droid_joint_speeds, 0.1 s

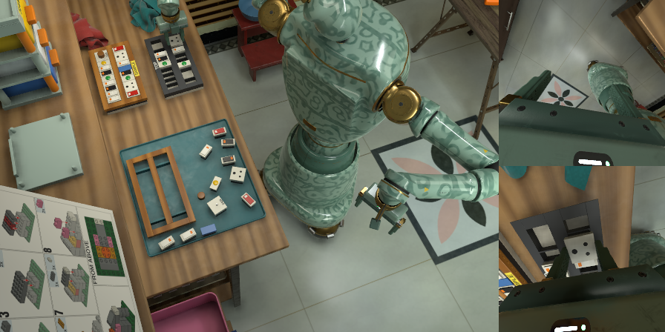R joints 64 114 -94 95 -92 59 75, 205 -660 823, 1 -1 -100, -91 42 -1, 48. L joints 63 93 -43 135 138 -118 83, 329 378 987, 0 0 -100, 0 -100 0, 110. Torso joints 270. Base. Camera 929 444 2214, -34 -32 -89, -70 72 1

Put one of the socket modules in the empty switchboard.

[0.01, -0.12, -0.15, -0.09, 0.05, -0.17, 0.05, 0.67, 0.00, -0.01, 0.01, 0.00, 0.01, -0.02, 0.02, 0.00, 0.000, 0.000, 0.000, 0.00]
